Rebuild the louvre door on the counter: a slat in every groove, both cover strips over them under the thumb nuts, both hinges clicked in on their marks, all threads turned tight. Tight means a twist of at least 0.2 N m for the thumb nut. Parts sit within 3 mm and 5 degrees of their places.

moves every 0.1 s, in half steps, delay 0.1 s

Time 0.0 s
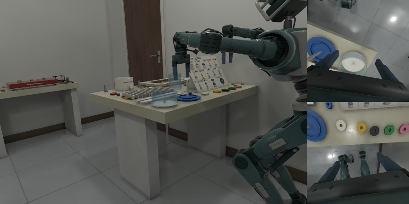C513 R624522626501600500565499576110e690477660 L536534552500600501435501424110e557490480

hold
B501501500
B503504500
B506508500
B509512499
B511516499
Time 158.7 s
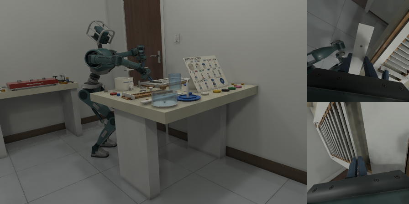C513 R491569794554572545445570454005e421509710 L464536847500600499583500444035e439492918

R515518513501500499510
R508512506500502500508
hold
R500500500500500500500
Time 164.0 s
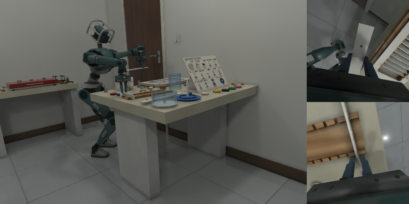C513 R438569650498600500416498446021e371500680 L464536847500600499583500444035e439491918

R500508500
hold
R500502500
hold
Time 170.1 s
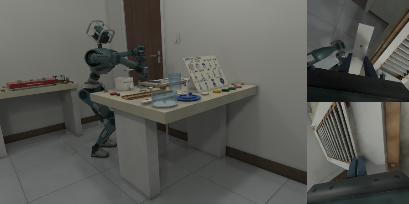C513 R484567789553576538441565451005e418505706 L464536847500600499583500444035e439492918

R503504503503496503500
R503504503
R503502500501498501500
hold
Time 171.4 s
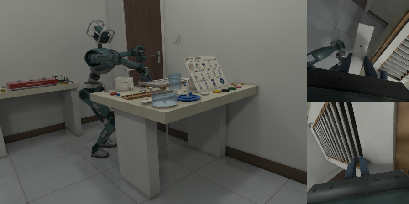C513 R487570792550576542442565451013e420506709 L464536847500600499583500444035e439492918

hold
hold
R493488493
R483472486499500499500
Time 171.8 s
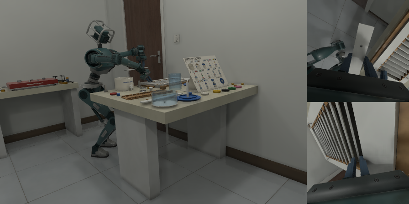C513 R487570792549576542442565451013e421506709 L464536847500600499583500444035e439492918

R475446477e479464473
R469430471497502503500e472450469 Le500496500
R455430454490502513500 L501502499500494500500
R440444438481500524513 L504504496500488500500
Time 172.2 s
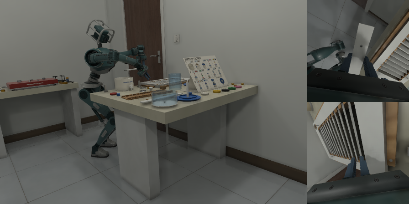C513 R482558786549578540440563450013e416500704 L464536847500600499583500444035e439491918

R434454430477498528500 L507502490500478500500
R432462427474498531500 L509504489500470500500
R432464427474500531500 L511508486500464500500
R432464427474500531500 L511508486500462500500
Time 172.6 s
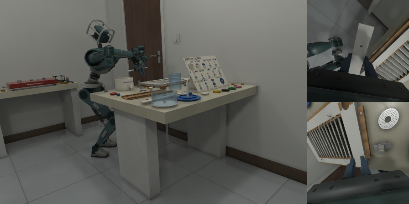C513 R468549772532591526430541441022e408490697 L465537845500600499592500460035e440491916

R432464427474500531500e468464487 L511508486500462500500
R432464427476500532500e470466490 L513506485500462500500
R439466434477500528500 L513506485500462500500
R450472443480500525500 L514506486499460499500
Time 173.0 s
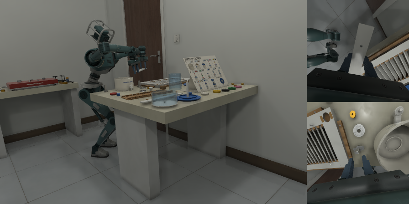C513 R454541757512599509424515437026e401483694 L468538842500600500599500487035e442491913

R462480459486500520500 L511508486499462499500
R476486473490500513500 L511508486499462501500
R489494486 L511508486499462501500e509494483
R494498494497500503500 L511508486500462500500
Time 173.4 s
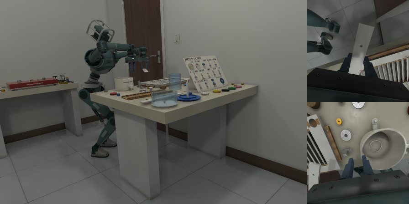C513 R447537749501600500423500436026e398480693 L471540839499600499599501515035e444492910

L513506487499462499500
L511506486500462500500
L511508486500460500500
L513508485500460500500
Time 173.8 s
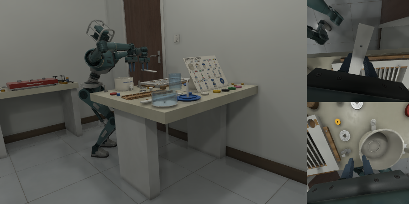C513 R447537749500600499423499436026e397480693 L473542836500600499590501543035e446491907

L514506486499462499500
L514506486499462499500
L511508486500462500500
L511508486500462500500e506494486
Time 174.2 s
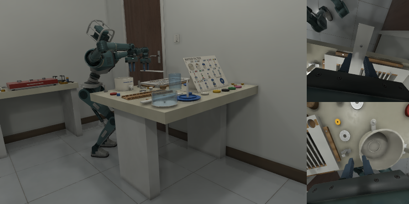C513 R447537749500600499423499436026e397480693 L476544833500600499572501569035e448492903

L511506486500462500500
L511506486499462499500
L513506485499462499500
L514508486500460500500
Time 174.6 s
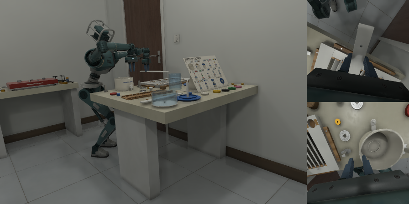C513 R447537749500600499423499436026e397480693 L478545830500600499553501585035e449491901

L511508486500460500500
L511508486500462500500
L511506486499462499500
L513506485500462500500
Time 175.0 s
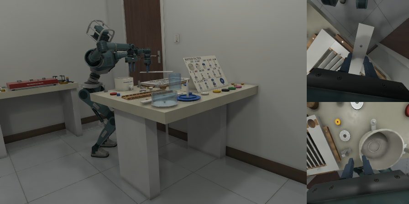C513 R447537749500600499423499436026e397480693 L481546827500600499527501596035e451492897

L511506486500462500500e506498483
L513508487500462500500e504494484
L513508487499460499500
L513506485499460499500
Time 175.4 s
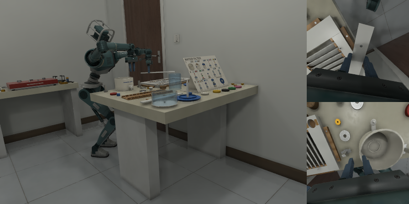C513 R447537749500600499423499436026e398480693 L484548825499600499499501600035e452491894

L511506486500462500500
L511508486500462500500
L511510486500462500500
L513510485501462499500
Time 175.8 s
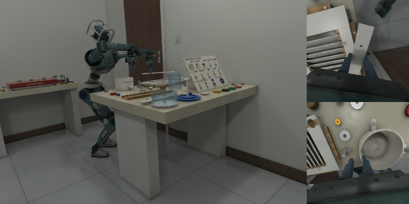C513 R447537749500600499423499436026e398480693 L486550821499600499471501596035e453492890

L513512487501462499500
L511518486499462499500
L511526489499466499500e504504484
L510530490500472500500
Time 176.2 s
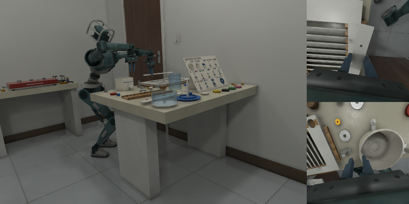C513 R447537749500600499423499436026e397480693 L489553818500600499445501584035e454494886

L507530493500482500500
L501530496500490500500
L500518500
L500508500
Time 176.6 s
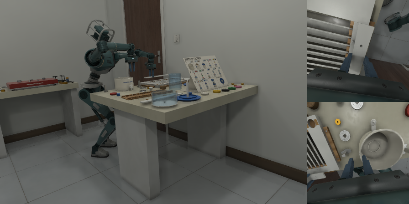C513 R447537749500600499423499436026e397480693 L490559817499600499436500577035e455496884

hold
hold
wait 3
L506502492
L513504485
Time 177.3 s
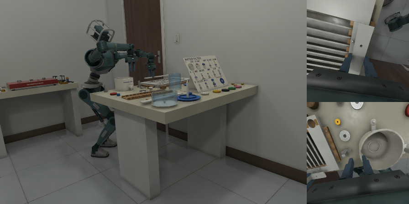C513 R447537749500600499423499436026e397480693 L490560817500600499436501577035e455496884

L517508478
L519510476
L514512483
L507512493
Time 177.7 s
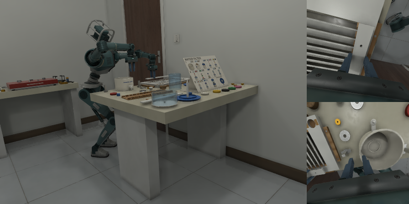C513 R447537749500600499423499436026e397480693 L493562813499600499436500577035e456498879

L501508499
L500504500
hold
hold
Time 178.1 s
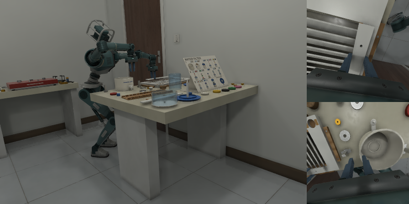C513 R447537749500600499423499436026e398480693 L494563812500600499436501577035e456499877

hold
L500500500501498499500
L500502500
L500504500
L500508500
L500510500
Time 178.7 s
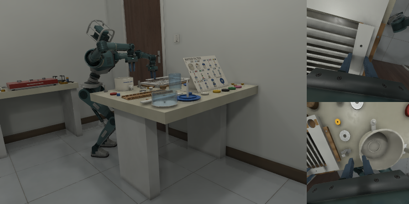C513 R447537749500600499423499436026e397480693 L494564812500600499435501576035e456499877

L500508500
L500504500
L500502500
hold
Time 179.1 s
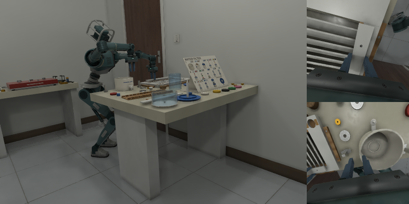C513 R447537749500600499423499436026e397480693 L494565812500600499435501576035e456500877

hold
L500504500
L500510500
L501512501500502500500
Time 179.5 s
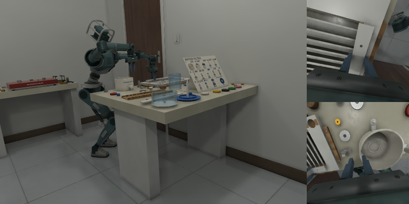C513 R447537749500600499423499436026e397480693 L494566812500600499435501576035e456500877

L501512501500502500511
hold
hold
hold
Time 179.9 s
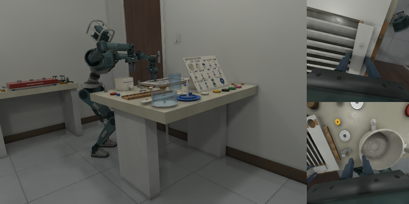C513 R447537749500600499423499436026e397480693 L494568812500600499436501577046e456501877

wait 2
L499484499
L497466497499498501500
L487442498497492500500e498464510
L475426500500484500500
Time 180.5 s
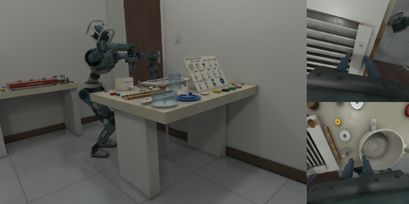C513 R447537749500600499423499436026e397480693 L493563812500600499435501576046e456500877

L456412501500476500500
L442412501500468500500
L443420502500468500500
L450434501500472500500
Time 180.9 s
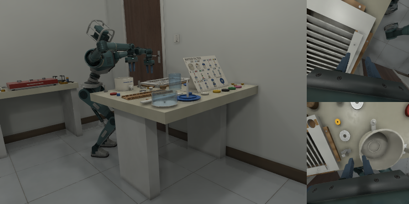C513 R447537749500600499423499436026e398480693 L484546812501600498422501563046e455490882

L465452501501480501500
L477468500501486501500
L489484500
L494492500
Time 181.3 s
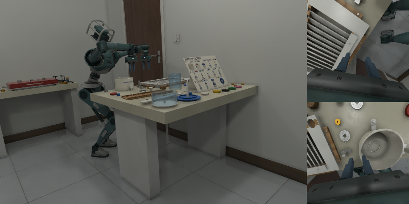C513 R447537749500600499423499436026e397480693 L477536812500600499414501552046e453484884

L499498499499500501500
hold
hold
hold
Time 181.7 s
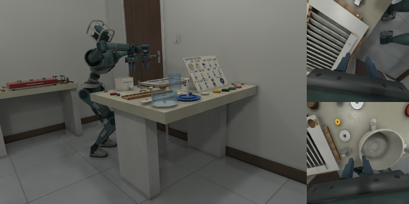C513 R447537749500600499423499436026e397480693 L477536812500600498414501551046e453484885

B497499505
B488493518
L499500501 B476485536
B466478552
B461475561
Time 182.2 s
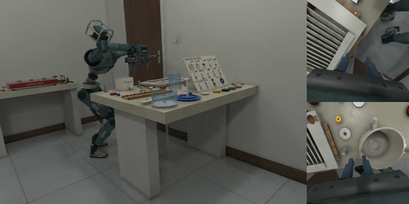C513 R445537751500600499427499432026e399480693 L472536816499600498412500547046e444484887

B461474561
B465477554
B474483540
B487492521
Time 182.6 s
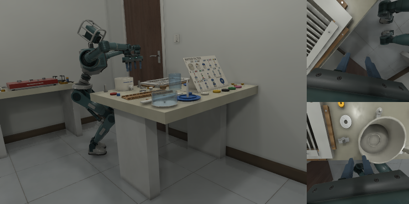C513 R437537759500600499439499421026e402480694 L452536828500600498405501531046e414484893

R503502500
hold
hold
hold
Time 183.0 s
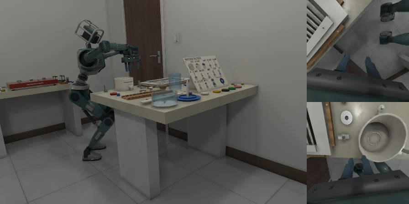C513 R436537761500600499442499418026e403480694 L449536830500600498404501528046e407484894

hold
hold
B499499502
B496498505
B492496510
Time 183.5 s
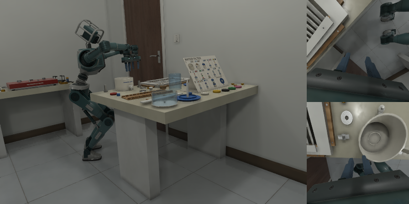C513 R436537761500600499442499418026e403480694 L448536830500600498404501528046e407484894

B487493515
B483491521
B480489526
B476487531
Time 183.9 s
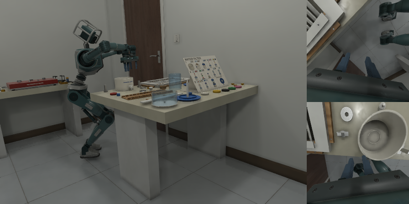C513 R433537762500600499446499416026e402480694 L441536832500600498403501523046e399484894

B472484535
B469482539
B466480544
B462478549
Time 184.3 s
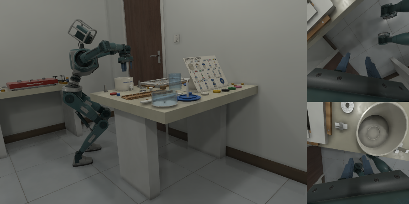C513 R425537765500600499456499410026e402480694 L427536836500600498401501513046e379484893

B459476553
B456474556
B454472560
B450470564
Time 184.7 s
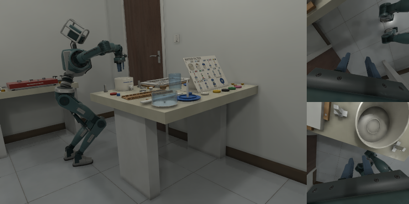C513 R414537768500600499470499405026e402480694 L404536838501600498400501497046e349484887

B448469568
B446468570
B444466573
B441464576
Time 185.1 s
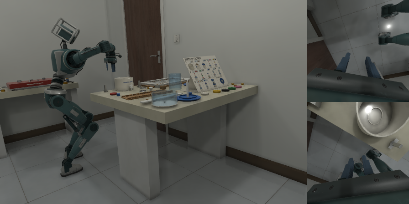C513 R399537769500600499490499401026e402480694 L375536836501600498403501477046e313484873

B440463579
B439461581
B437460583
B436460584
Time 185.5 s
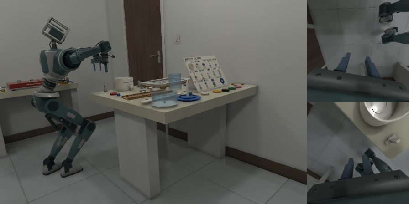C513 R381537766500600499513499401026e402480695 L343536826501600499411501455046e274484848

B435460585
B434459586
B434458587
B433458588
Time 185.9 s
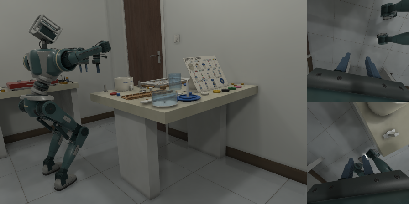C513 R364537759501600499537499407026e402480695 L312536807502600499424501435046e240484812

B434458587
B433458587
B434458587
B435459586
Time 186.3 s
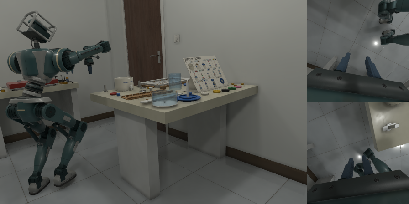C513 R349537747501600500559499420026e402480695 L287536781502600500443501418046e215484767

B436460585
B436460584
B438461581
B439462580
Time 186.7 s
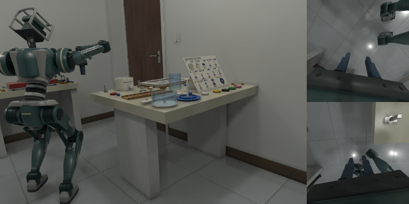C513 R337537733501600500577499437026e401480695 L269536750502600500465501406046e203484719

B440464578
B442465576
B444466572
B447467569
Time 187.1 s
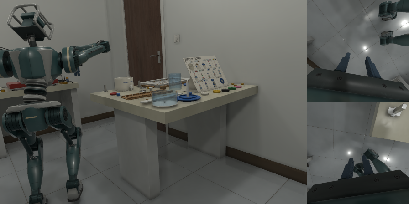C513 R330537717501600500590499456026e401480695 L259536719502600501487501401046e202484673

B449469567
B452471563
B454473559
B457475555
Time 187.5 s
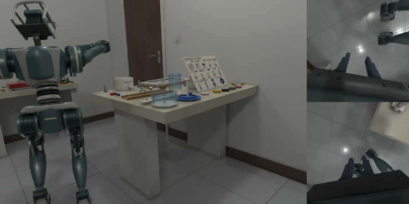C513 R327537703501600500596499473026e401480695 L257536691502600501506501400046e210484635

B460477552
B463479547
B467481542
B470483538
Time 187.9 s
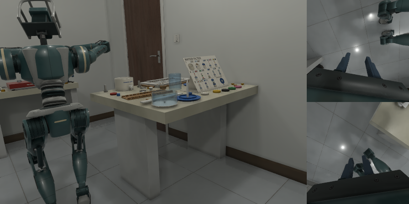C513 R326537692501600500599499488026e401480694 L259536670501600501521501402046e221484606

B474485534
B477487529
B481490524
B485492519
